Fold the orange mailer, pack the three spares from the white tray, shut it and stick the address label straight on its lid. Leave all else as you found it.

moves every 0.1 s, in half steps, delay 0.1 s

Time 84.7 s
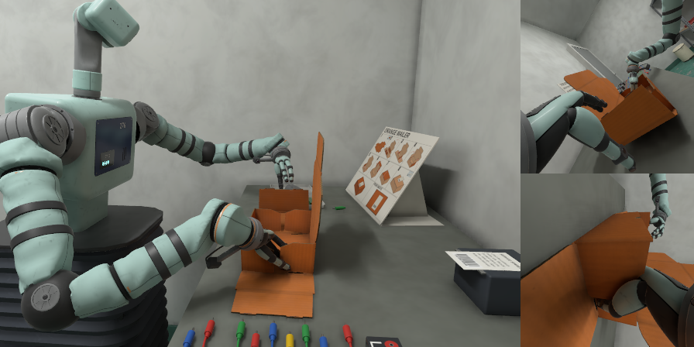C513 R514593419566575494522489597000t511534603i518544604m503546604e420582369 L522570503507581442490558581081t513511603i518411604m504410605e454558570

L522558486473510496500e516550428
L504550463481504496500e503556429
L494532439488500499500t500499500m500501500e499544443
L490514437e498526462
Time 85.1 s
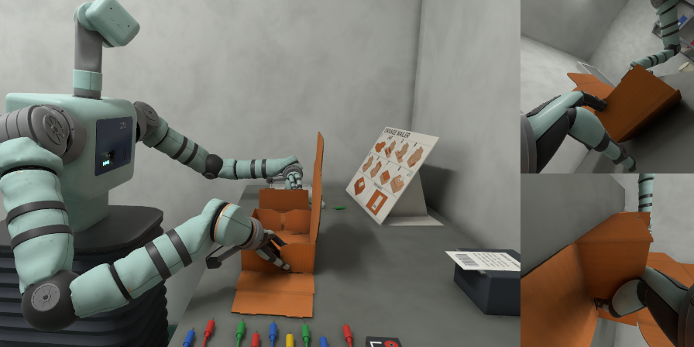C513 R515593419566575494522489597000t512534603i518544604m503546604e420582369 L527579498504571429497571571081t513511603i518411604m504410605e456566558

L491502443t500497501i500502501m500503500e501514474
L493488447t500494502i500503501m500501500
L492480448t500489503i500506502m500503501
R497512500500500493500 L493474451t500484503i499509503m500505501
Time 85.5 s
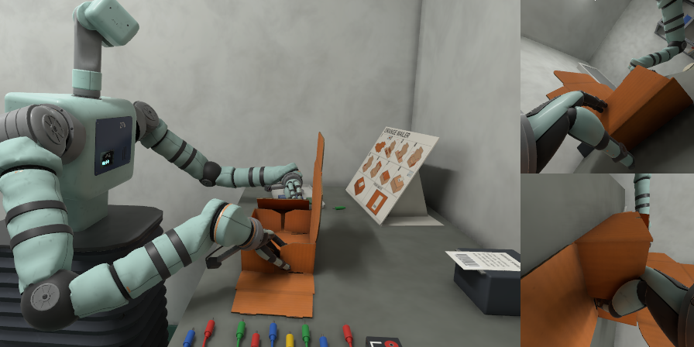C513 R515593419566575494522488597000t511534603i518544604m503546604e420582369 L525581485504569428496572569081t513508604i518413605m504412605e456570552

R498508499500500497500 L492472453t500485502i500508502m500506500
R500502500501500498500 L493478454504500501500t500487501i500508501m500506500
R500496500503500500500 L494488459507500500500t500488501i500506501
R500496500501500498500 L496494475t500495500i500503500
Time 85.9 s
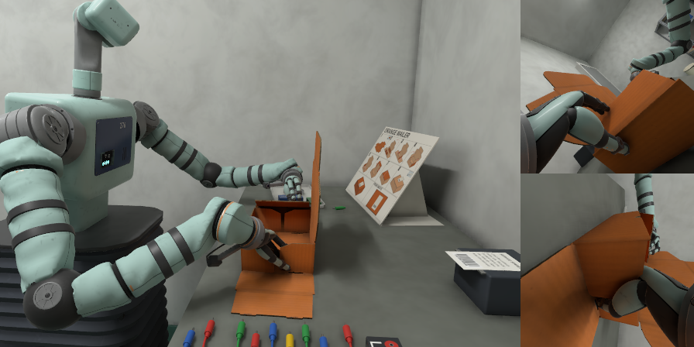C513 R514593419563577495522489597000t512534603i518544604m503546604e421581368 L524576474504571430496570571059t513493607i518424608m504418606e458570548

Lt500503499i500497499m500499500
Lt501506499i500495499
Lt501514497i500492498m500498499
Lt501513497
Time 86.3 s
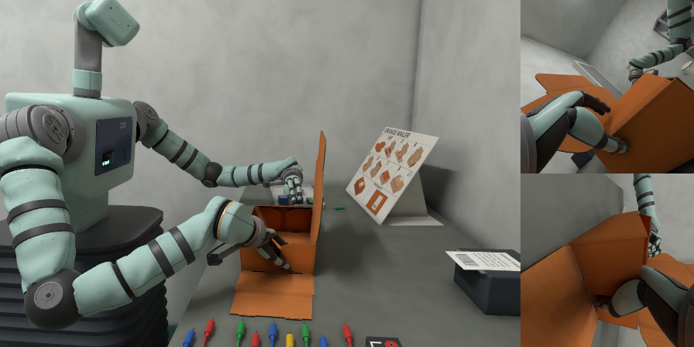C513 R515593419563577495522488597000t512534603i518544605m503546604e421581368 L524576472504572431496570572063t512496606i518422607m504418606e458570548

Lt501511498
Lm500499500
L497500498503500500500t501500500i500502500m500502500
L492504497515500493500t501488502i500505501m500503500
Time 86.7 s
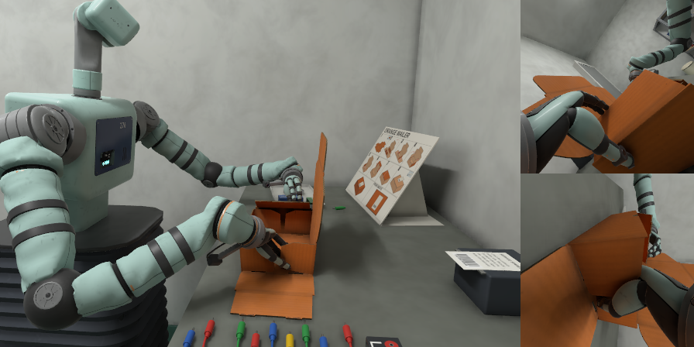C513 R515593419564577495522488597000t512534603i518544605m503546604e421581368 L523576472504572431496570572079t512509604i518417605m504417605e458570548

L489508495528500488500i500504501
L487510494534502487500
L487510494534502487500t500493501i500502500m500502500
L489512495532500486500
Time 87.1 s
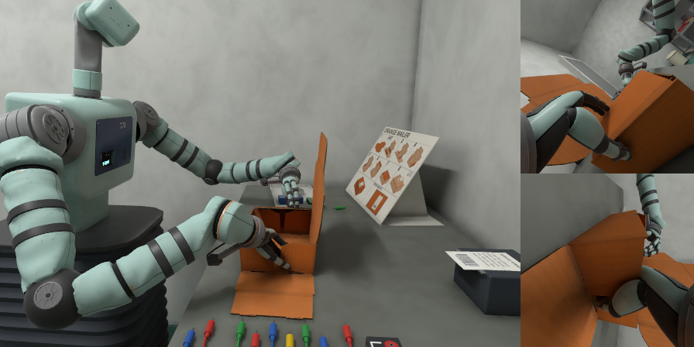C513 R515593419564577495522488597000t512534603i518544605m503546604e421581368 L522578472510584447502553585067t512500605i517421606m504420605e460566551

L491514496532498486500
L492514497531496487500t501497500i500502500m500501500
L491514499531496490500t501496500i500502500m500502500
L491516499531498490500t501495500i500504500
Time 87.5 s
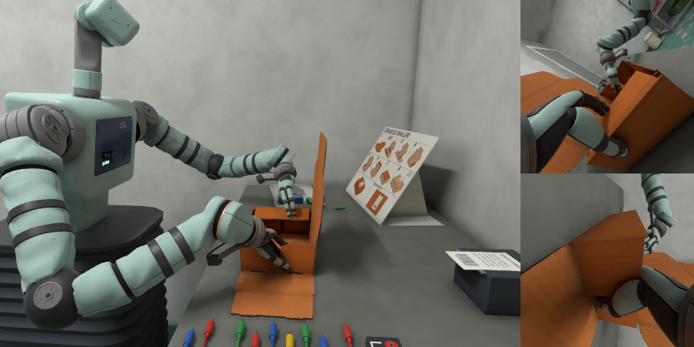C513 R515593419564577495522488597000t512534603i518544605m503546604e421581368 L521582471519592466504534594062t512496606i517422606m504422605e461563553

L493518500530498489500t500495499i501506500m500503500
L494520501529500493500t500498499i502504500
L495522504527500500500t500501499m500501500
L495522504524500500500t500497500i502506500m500505500
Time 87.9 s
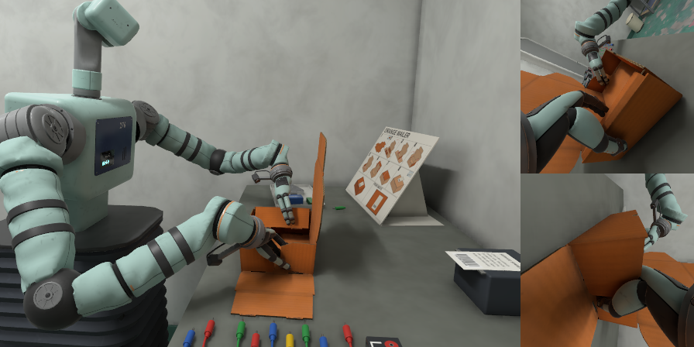C513 R515593419563577495522488597000t512534603i518544605m503546604e421581368 L520586472526596489504510599054t513491605i517424605m504424605e465558553

L497518505523502499500i501507500
L497516505526502498500t500496500m500505500
L495516504523500499500t500496499i500506500m500504500
L498508503t500496499i500505500m500504500
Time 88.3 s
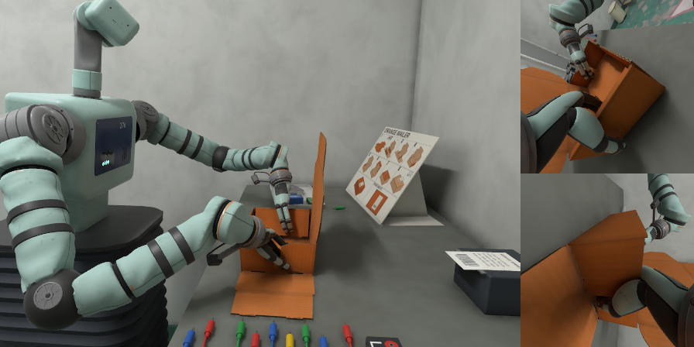C513 R515593419563577495522488597000t512534603i518544605m503546604e421581368 L519590473527596505505494600047t513489605i518429605m504429605e467556551

R500500500 L499502504500502500500t500496500i500506500m500504500
L498500506494504501500t500496500i500506500m500504500
L498498506492502501500t500496500m500504500
L500496507492502501500t500496500i500506500m500505500
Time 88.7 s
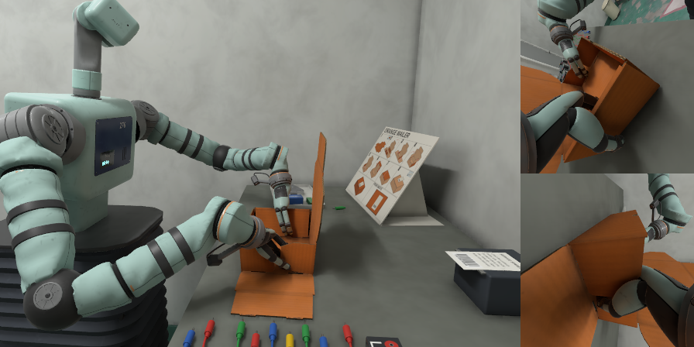C513 R515593419563577495522488597000t512534603i518544605m503546604e421581368 L519592474527596507506492599038t513483604i518433605m504433605e467556551

L500496507493502500500t500496499i500506499
L499498504491502499500t500496499i500506499m500505499
L499498504490502500500t500496499i500506499m500505499
L498496506487504501500t500496499i500506499
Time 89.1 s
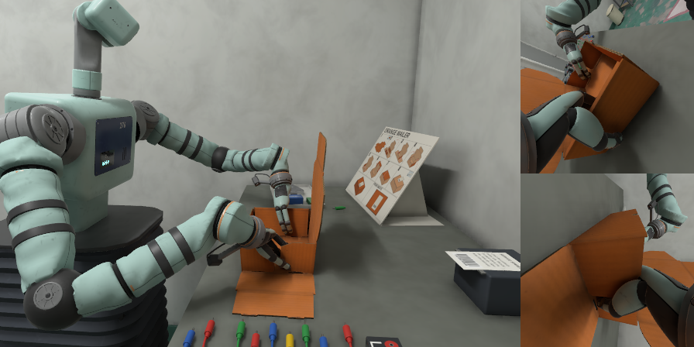C513 R515593419563577495522488597000t512534603i518544604m503546604e421581368 L519592475527596501508497600030t513479604i518437605m504437605e465557552

L498496506484504501500t500495499i500507499m500504499
L499496504484504501500t500495499i500507499m500504499
L499496504484504501500t500494499i500508499m500505499
L498496506484504501500t500493499i499508499
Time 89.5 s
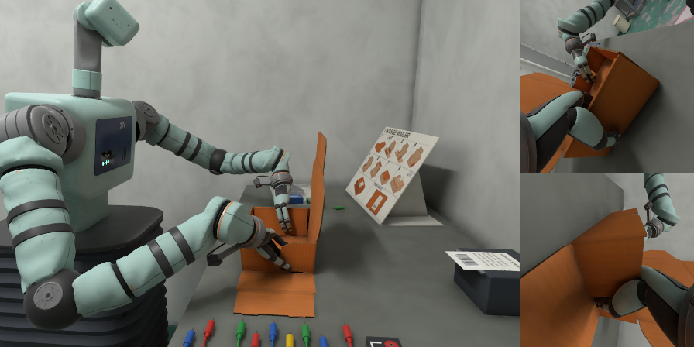C513 R515593419563577495522488597000t511534603i518544604m503547604e421581368 L519592475525596489511509599024t513476603i518439605m504440605e462561554

L498496506484504501500t500492498i499509498m500505499
L499498504t501491498i499510498m500506499
Lt501490497i500512497m500507498
Lt501488497i500512497m500507498
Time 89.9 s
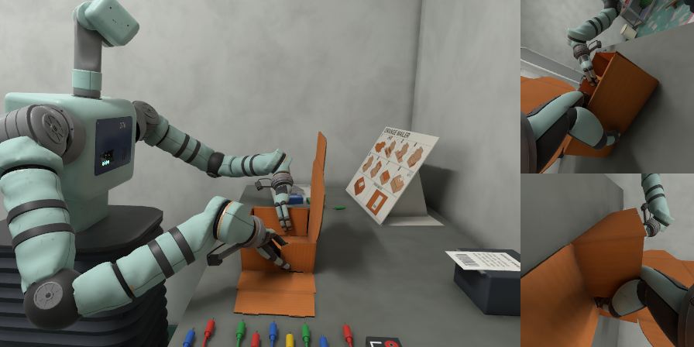C513 R515593419563577495522488597000t511534603i518544604m503547604e421581368 L519592476524595480513517598022t513475603i517440605m504441605e461562555

Lt501487496i500513497m500508498
Lt501485496
Lt501484495i499514497m500508498
Lt502483494i499514496
Lt502482493m500508497
Lt502481493i500515495
Lt502480493i500516495m500509497
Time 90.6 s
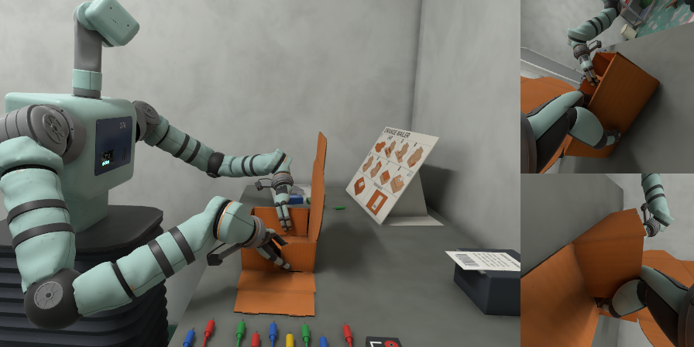C513 R515593419563577495522488597000t511534603i518544604m503547604e421581368 L519592476524595480513517598020t513475603i518442605m503442605e461562555

L499496502t502479492
L498496503t502478491i499517494
Lt502477490m501510496
Lt502476490i499518494
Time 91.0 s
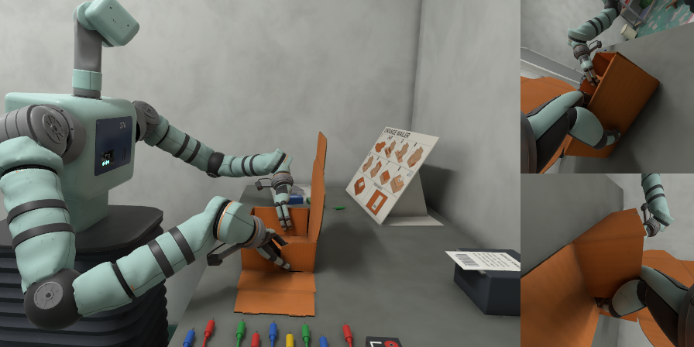C513 R515593419563577495522488597000t511534603i518544604m503547604e421581368 L519592476524595480513517598020t513474603i518442605m503442605e461562555

Li499519494
Lm500511496
Lt503474489i499520493
L499496502493502500500t502476490i500519493
L499496502486504500500
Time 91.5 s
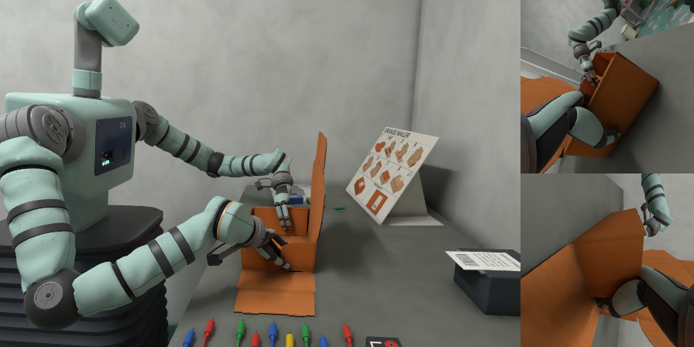C513 R515593419563577495522488597000t511534603i518544604m503547604e421581368 L519591476524595480513518598019t513474603i517442605m504442605e460563555

L498496503480506501500
L498496503477506501500i499517494m500509496
L499496502482504502500
Lt503476488i498517493m500509496
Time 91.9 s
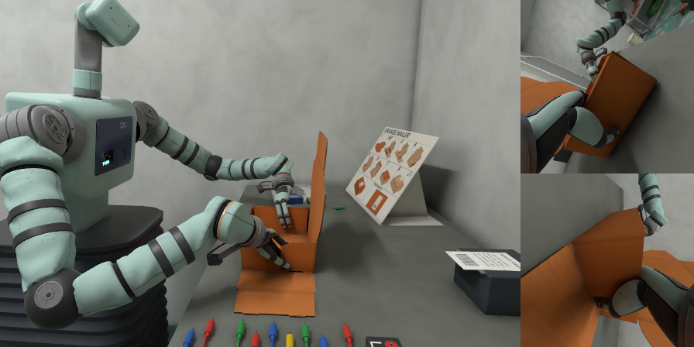C513 R515593420563577495522488597000t511534603i518544604m503547604e421581368 L519591477522592467516530594013t513471602i519446604m504445605e458566555

L497494498501500498500t503472486i498519492m500509496
L497494498511498498500t504470484i499520491m500510495
L495496497517496500500
L496498495518496498500t505468482i500522490m501513495
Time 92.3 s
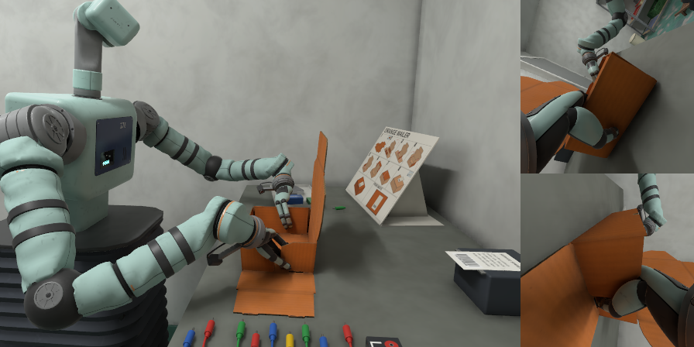C513 R515593419563577495522488597000t511534603i518544604m503547604e421581368 L519591476523592469515528595010t513470602i516448604m503447604e458565555

L498498496514496498500t505469482
hold
hold
hold
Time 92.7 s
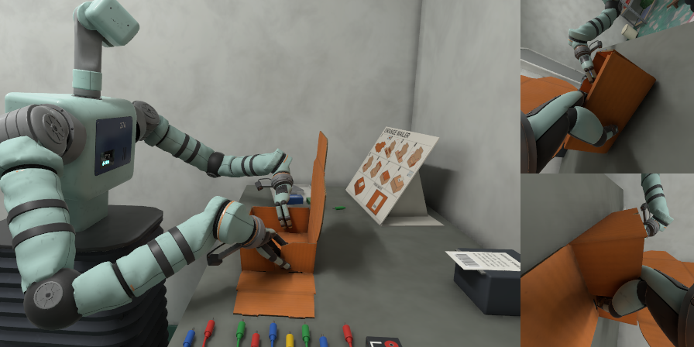C513 R515593419563577495522488597000t511534603i518544604m503546604e421581368 L519591476524595479513518598003t514467602i519452603m504451603e460562556

hold
hold
L498500496508498486500t503475486i497515493m500508497
L498504496514494473500t502481491i497511496m500506498
L500504497513492468500t501484493i498509497m500504499
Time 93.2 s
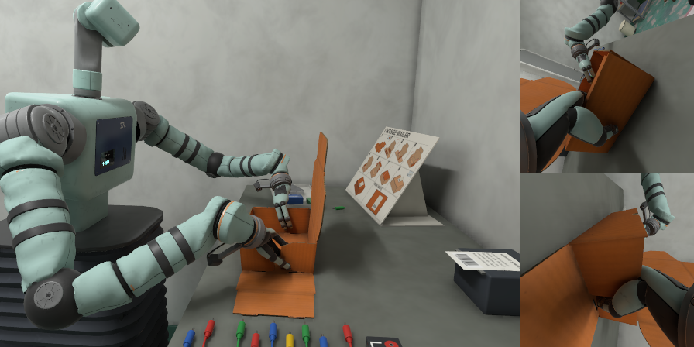C513 R515593419563577495522488597000t511534603i518544604m503546604e421581368 L520592476531593483513514598004t513467602i517451603m503450604e460563556

L501504496513492468500t502487495i501507498
L502510497511494471500t501488496i501506499m500503499
L503514500506496477500t501489496i500504499
L503522500504498483500t500490496m500502499
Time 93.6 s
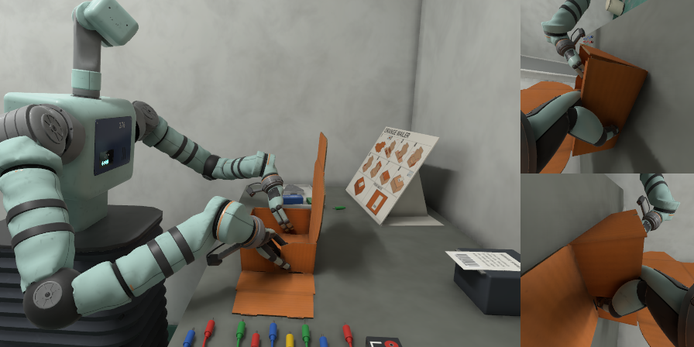C513 R515593419564577495522488597000t511534603i518544604m503546604e421581368 L520592476552585493509503600005t514468603i518451604m503450604e457566557

L503526500502500487500t500491497i500505498
L503526502t500491497
L503526502t500491497
Lt500491497i499503499
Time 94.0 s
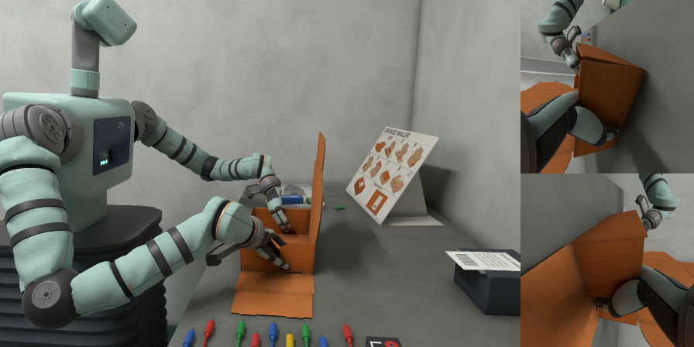C513 R514593419563577495522488597000t512534603i518544604m503546604e421581369 L520593475554584494509502600006t514469603i518452604m503451604e456566557

hold
Lm500501500
Rt502512496i499493497m500497499 L505524503t501492497i500503499
Rt501504499i499498499m500499500 L505516503
Rt500499500i500501500m500501500 L505508503
Rt500499500i500501500m500501500 L503506502t500491497i500504499m500502499
Rt500498500i500502500m500502500 L503508502
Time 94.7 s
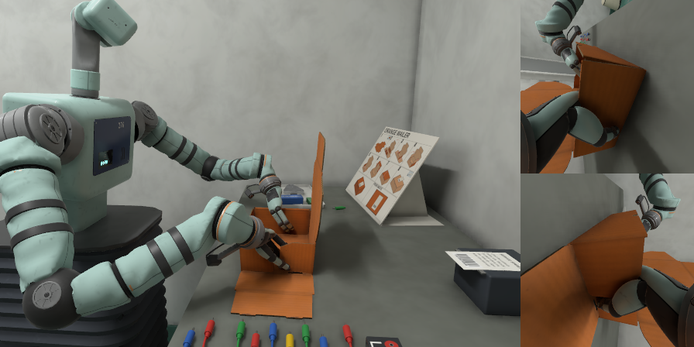C513 R514593419563577495522488597001t511533603i518545605m503547605e421581368 L520592475555584494509502600006t514469603i517452604m503450604e456566557

Ri500501500
Rt500498500i500502500m500502500
Rt500497500i501502500m500502500
Rm500502500
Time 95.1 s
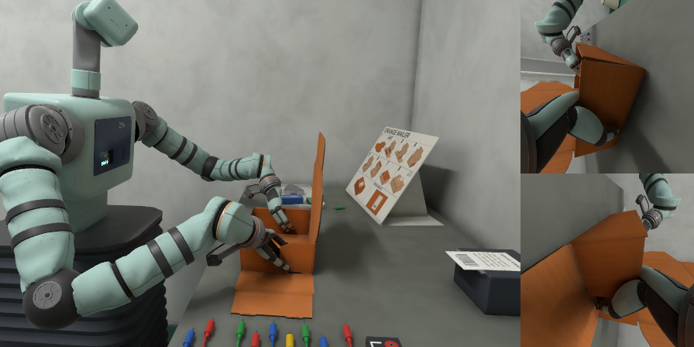C513 R514593419564577495522488597005t511531603i518547605m503549605e421581369 L520592475555583494509502600006t514469603i518452604m503451604e456566557

Rt500498499
R499496502t501497499i500503500m500502500
R495484511500504497500t501495500i499505500m500503500
R492468521499506494500t501495501i499506500m500504500
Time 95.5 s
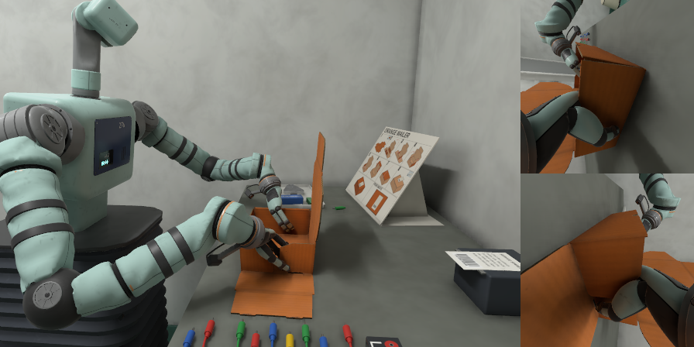C513 R514592419564577494523488597010t512528603i519549605m503551605e421581369 L520592475555583494509502600006t514469603i518452604m503451604e456566557

R490458525500504500500t501495502i499505501m500504501
R488452521501502508500t501494502i500505501m500504501
R487446505501500516500t501495501i500505501m500505501e535474488 Li500505498
R486440488502500521500t500498500i500503500m500503500e538462478
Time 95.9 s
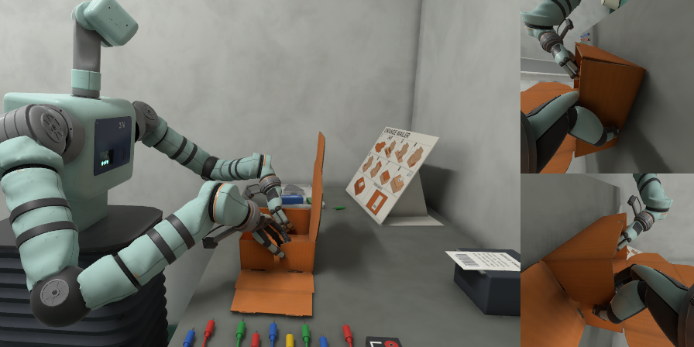C513 R512584424563578493526489596022t512521605i518555605m503555605e424580369 L520592476555583494509502600006t514469603i518452604m503450604e456566557

R486442478507504522500t500497500i500505500m501505500
R484448474508510520500t500500499i500501500m501501500
R482456470511516520500t500496500i500505500m500505500
R481464467512522521500t500499500i500502500m500501500
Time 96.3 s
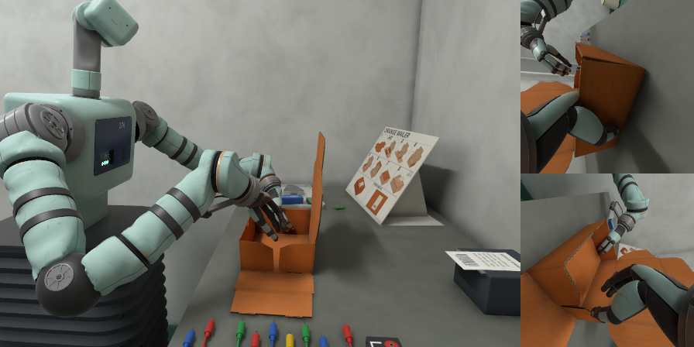C513 R508573420550587494531489595030t513518605i518560605m504560606e430571363 L521592475555583494509502600006t514469603i518452604m503451604e456566557

R481470465515526520500t500495500i500505500m500505500
R482474466515526518500
R488484479509516511500
hold
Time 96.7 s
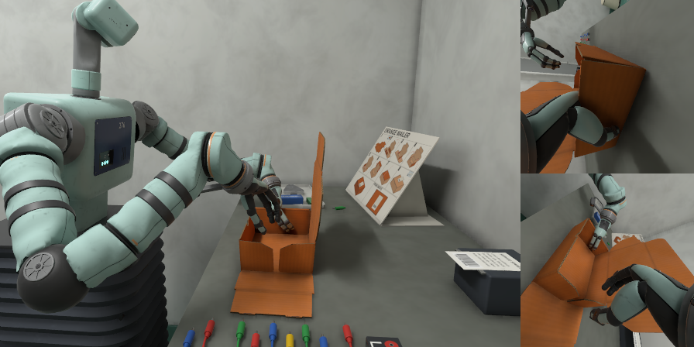C513 R504566412536593496549485586037t513515604i518564606m504564606e429565356 L520592475555583494509502600006t514469603i518452604m503451604e456567557

hold
hold
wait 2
Rt500497501i499504501m500496498
Rt500490501i498512501m500483489
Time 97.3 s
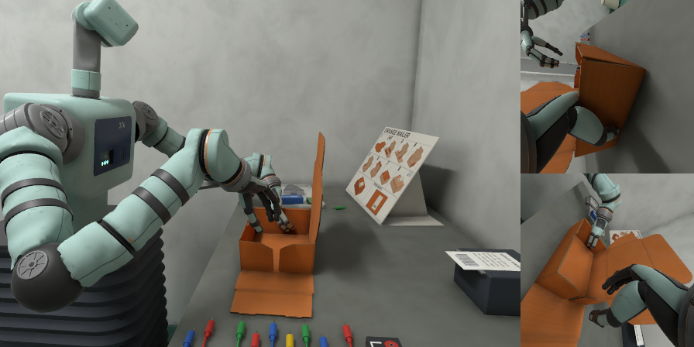C513 R503566411534594496551485584040t513513605i518566606m504565605e428564355 L521592475555583494509502600006t514469603i518452604m503451604e456567557

Rt500483500i496519499m501476476
Rt500480498i496519497m501477465
Rt500485498m502488469
Rm501495481
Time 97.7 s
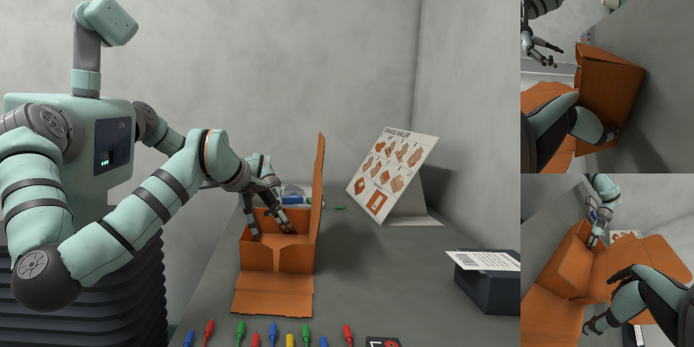C513 R503566411534594496551485584057t513493604i514587604m505538571e428564355 L521592475555583494509502600006t514469603i518452604m503451604e456566557

Rm500499493
Rm500499497
hold
Rm500500499
hold
R500500500t500502501i499498501 L503506502t499487495i499507497m501503499
R503508492502502501500 L503500502t500480492i499512495m501506498
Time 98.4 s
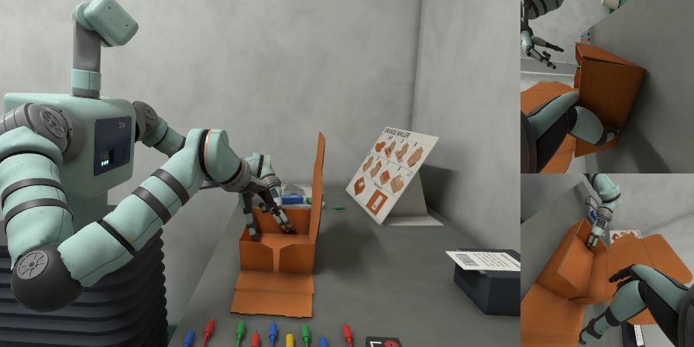C513 R503566411534594496551485584061t512490603i513589604m505536562e428564355 L521592475555583494509502600006t514469603i518452604m503451604e456566557

R506516485504502505500t500503501i499496502 L503494507t500479491i499513495
R505518482505500506500i500494502 L504494522t500479491m500507498
R504518481505502506500t500508502i500489502m500500499 L504496539i499514494m500507497
R503516482505502506500t500504500i500497500m500501500e492510504 L503498548t500479490
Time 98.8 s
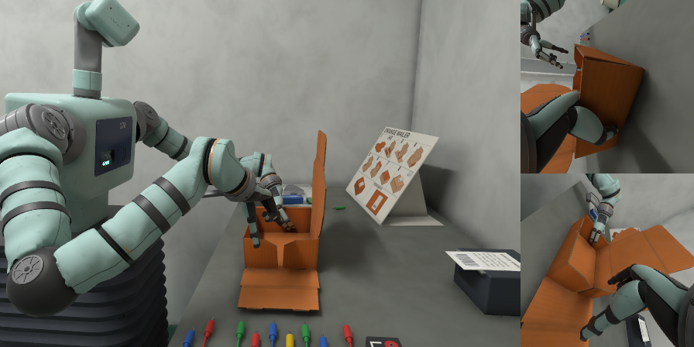C513 R505570408530595499553484583055t513493604i512583606m505536562e427566355 L521592478556583494509501600004t515468603i518451604m504451605e456566559

R501516484504500505500t500505501i500498500m500500499e495510507 L502500546i499515493
R504518483503500507500t500513501i500490501m500500498 L502510526
R505520482504502508500t500501498i500498495m500500501 L501516508
R505520482505502506500t500500496i500500494m500500501 Lt498481492i502514494m500503499
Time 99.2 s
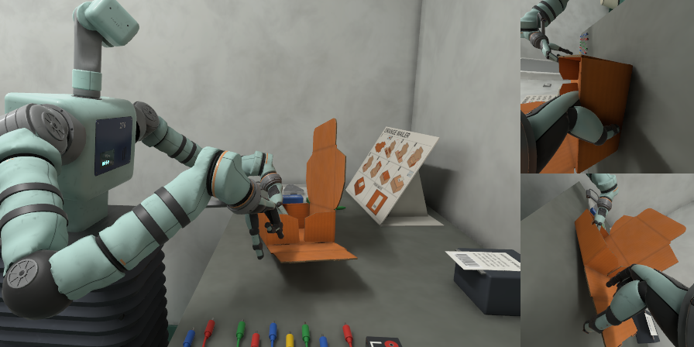C513 R505575403525597503555484582038t513504606i513572606m505537561e424567355 L522592486556582493509502600003t516468603i514451604m504453604e453565564

R505520482505502506500t500498493i500504493 Lt498487495i502510496m500502499
R508518481505502506500t500501493i500500493 Lt500496499i500503499m500501500
R507518483504500505500t500503493i500497494 Lt501500500i499500500m500499500
R506518485504500505500t500505493i500496494 Lt500501500i499499500
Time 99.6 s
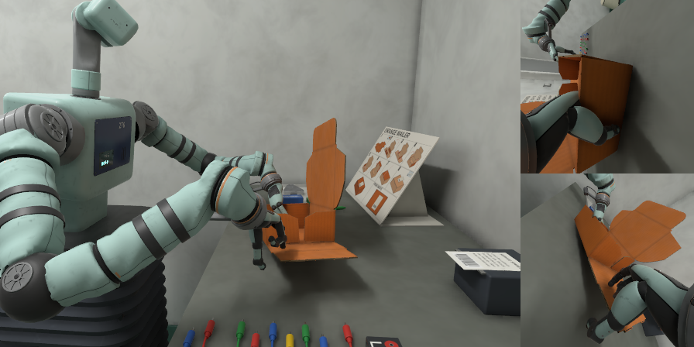C513 R507580399521598507556483581039t513503598i513574597m505537562e423568355 L522592486556583493509502600005t516469603i515450604m504453604e453565564

R507518483505502506500t500505499i500496500 Lt500500499i499500500
R505520482504502508500t500511499i501490499m500500497 Li499500500m500499500
R505520482503502507500t500511498i501489498 Lt500503500i499497500m500497500
R505518482504502505500t501515496i502485495 Lt498509501i500491500m500491501
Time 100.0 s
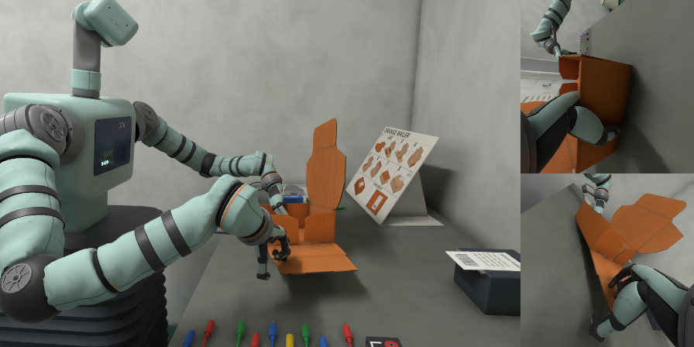C513 R508584395516598510558483580025t513513595i513565594m505537560e423569355 L522592485556583494509502600008t516470603i514449605m504451604e453564564

R506518485505500506500t501509498i501492498m500500497 L500510503500500497500t498508501i501495500m500494501
R506518485505500506500t501512494i502489494 L500508503499500504500t498510501i502492501m500491501
R506516485504502505500t500495498i499507500m500500503 L498504503502502511500t498504501i502498501m500496501
R503508492i499510501 L499500504502502514500t499507500i502493500m500492500
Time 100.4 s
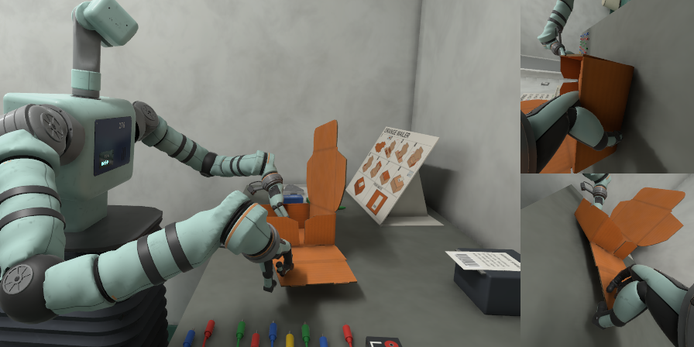C513 R509589391511598514559482579008t514525590i515554589m505537558e423569356 L522593485551586495509501600027t514480604i516440605m504442605e455563564

R500500500i498513502m500500504 L499496504501500516500t499502500i502498500m500497500
Ri499505500 L498494503500500517500t499507500i501494500m500493500
Rt500498500i499500500 L497490500500502517500t500502500i501498500m500498500
Ri500498500 L496490499502502518500t500507500i500493500m500493500
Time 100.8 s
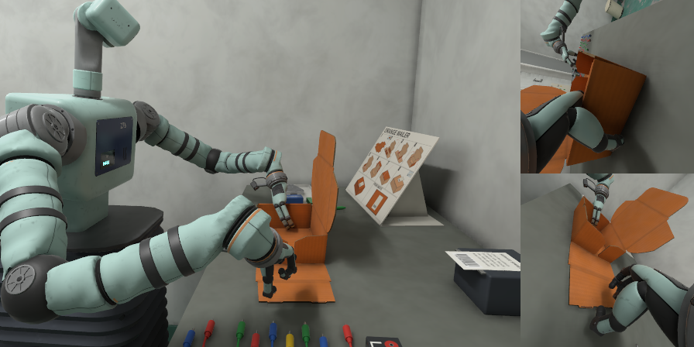C513 R510589391511598514559482579023t514516590i513565591m505537562e423569356 L521592486539592495509501600037t513486604i517436605m504436605e458559563

Ri500498500 L496490499502500518500t500502500i500498500m500498500
L497490500502500518500t500507500i500493500m500493500
L497492500502500518500t500502500i500498500m500498500
L496496499502498511500t500507500i500493500m500493500
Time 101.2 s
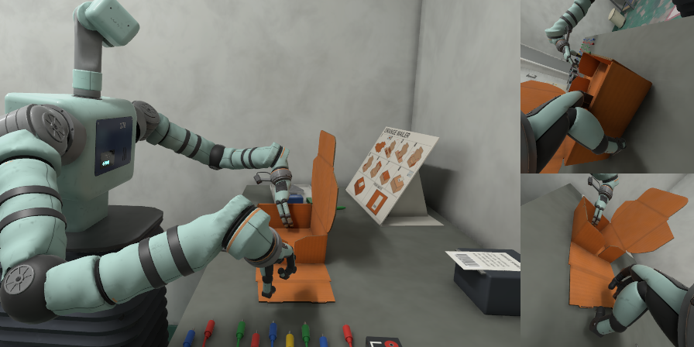C513 R509589391511598514559482579022t514515590i513564591m505537562e423569356 L521591486527596497509501600047t513490604i518431605m504431605e461556561

L496500499504496505500t500502500i500498500m500498500
L494498498503496502500t500507500i500494500m500493500
L494498498504496501500t500503500i500498500m500498500
L496500499504496501500t500508500i500493500m500493500
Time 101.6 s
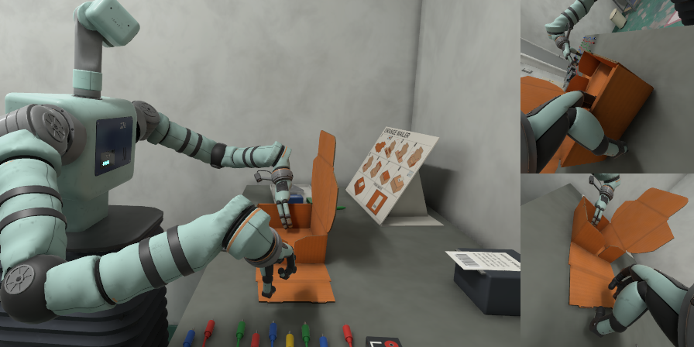C513 R509589391511598514559482579022t514515590i513564591m505537562e423569356 L520591485523597500506499600057t513495605i518426605m504425605e463555560

L496502499503496502500t500503500i500498500m500498500
L493500500t500507500i500493500m500493500
L493500500502496501500t500503500i500497500m500497500
L496504499504496501500t500506500i500494500m500493500
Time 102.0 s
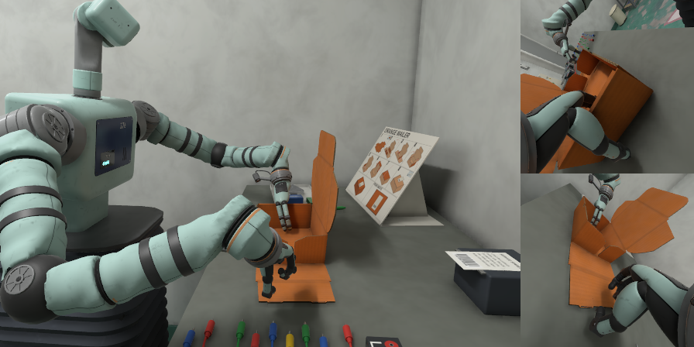C513 R509589391511598514559482579022t514515590i513564591m505537562e423569356 L519592485522598503503496600071t513502605i518419606m503419605e463554560

L496508499t500504500
L497516500
L497520500m500499500
L499518502
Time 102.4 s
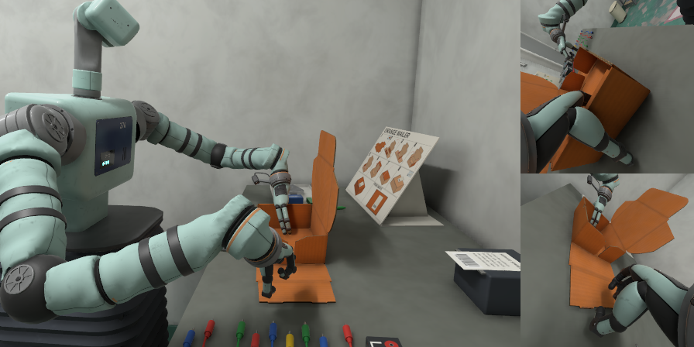C513 R509589391511598514559482579022t514515590i513564591m505537562e423569356 L519594485522598504503495600079t512506605i517414605m503415605e463555560

L500516500
Li502501500
Li503501500
hold
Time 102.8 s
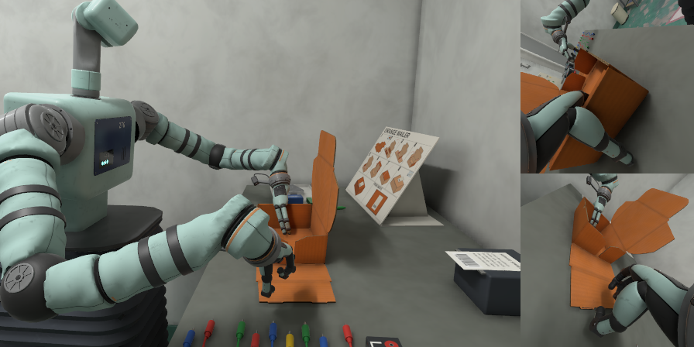C513 R509589391511598514559482579022t514515590i513564591m505537562e423569356 L518594485522598502503498600079t513506605i516414605m503415605e462556560

hold
Li503501501
R500498497 Li504501501
L500514500
hold
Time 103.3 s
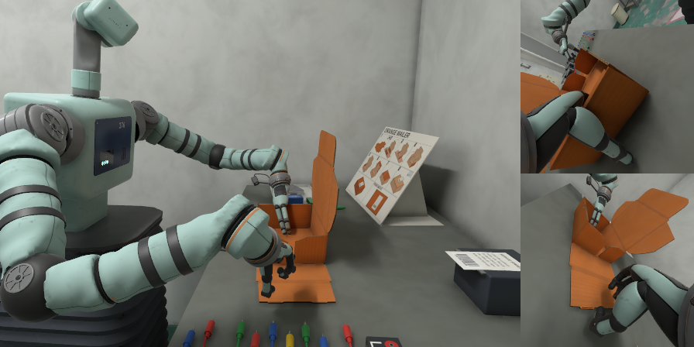C513 R509589391511598514559482579022t514515590i513564591m505537562e423569356 L518594485522598501503498600079t513506605i516415605m504415605e462556560

Li504501501
hold
R524504500500494500500
R560516501499484502500e570488537 Li505501500
R564528503499482502500 L500514500506500502500
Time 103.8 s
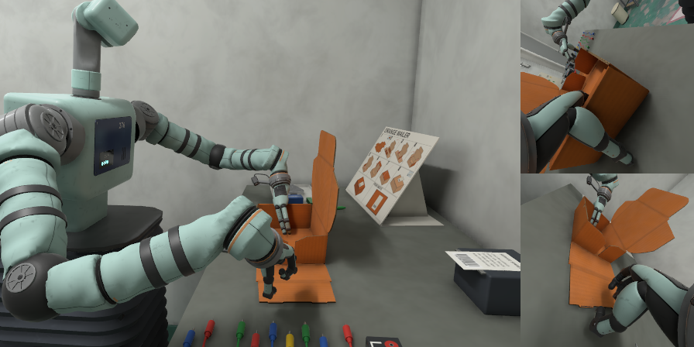C513 R511590390511598514558482580022t514515590i513564591m505537562e426569357 L519594485522598502502498600079t513506605i517415606m504415605e462556560

R537540506500490500500 Li505500499
R514534505 Li504500499
R502516504 Li504500499
R500504507 Li504499498
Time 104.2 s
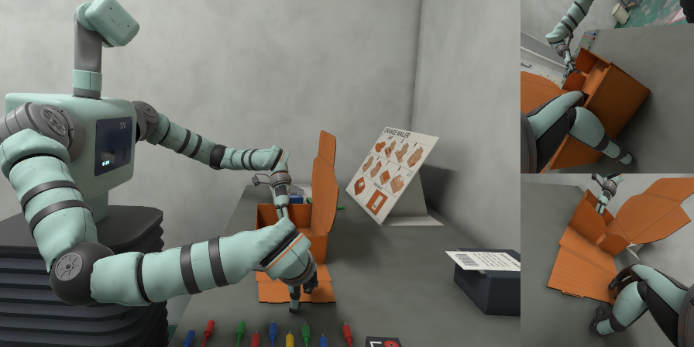C513 R520597391509598516551482584022t514515590i513564591m505537562e435568364 L519594485521598501502498600078t513506605i518416606m504415605e463556560

R500502514500498500500 Li504497498
R501502520 Li505497497
R501502520500500500500 Li505498498
R500496514t501500501 Li504499500
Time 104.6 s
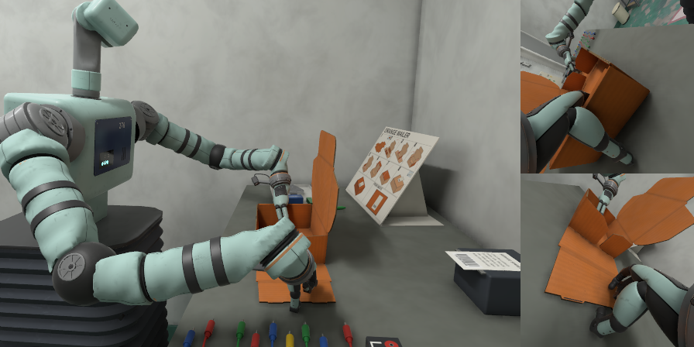C513 R521598394509598515550482585022t513515590i513564591m505537562e436568365 L519594485521598501502498600080t513506605i518414604m503414605e463556560

R499486509
R500476507 Li504500501
R498474506 Li504499501
R498486499t503502500
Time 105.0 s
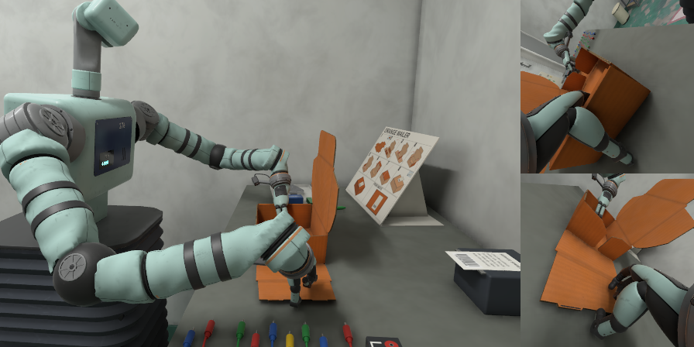C513 R521595395509598515550483585024t512514591i513564591m505537562e436568365 L519594485521598502502498600079t513506605i518414604m503415605e463556560

R499504487 Li503500501
R499516484t503503499
R500520493t501501499 Li503501501
R500514507t499500499 Li503502501
